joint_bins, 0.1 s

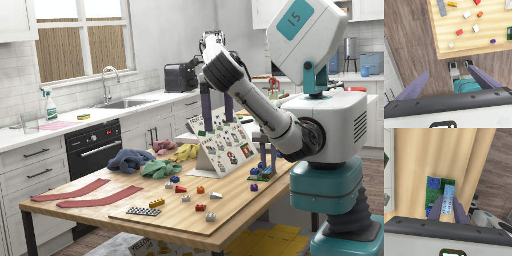R joints 108 73 -115 113 -89 80 -55, 400 -364 54, 1 0 -100, -100 -7 -1, 31. L joints 154 40 -112 104 140 -101 60, 326 181 371, 0 0 -100, 0 -100 0, 128. Torso joints 374. Base. Camera -375 1425 657, 53 -82 -20, -85 -53 -8

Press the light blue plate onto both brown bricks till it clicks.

127 127 128 127 127 127 128 38 128 128 128 128 128 128 128 255 128 128 128 128
